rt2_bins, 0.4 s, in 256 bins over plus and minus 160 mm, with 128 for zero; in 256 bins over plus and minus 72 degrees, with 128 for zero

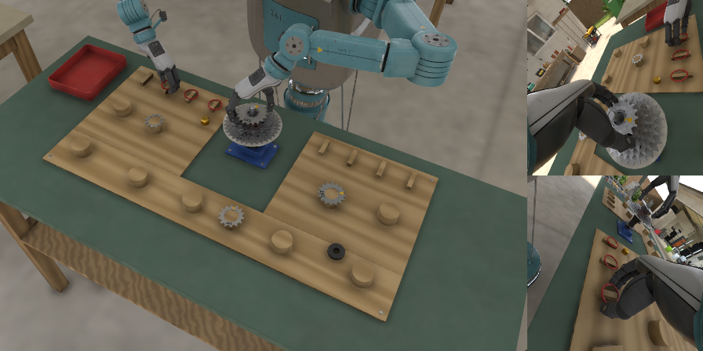R 470 -203 21, 1 1 -100, 26 97 1, 38, tips 15 19 124, 23 73 125, 6 72 125. L 501 138 137, -5 1 -100, -82 56 5, 74, tips 16 -3 124, 24 -92 126, 6 -92 125. Base. Camera 1160 662 960, -50 -36 -79, -61 79 2

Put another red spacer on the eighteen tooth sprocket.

0 128 128 128 128 128 128 160 128 128 128 128 127 128 128 128 128 128 129 127 126 123 128 97 128 128 128 128 128 128 128 128 128 128 128 128
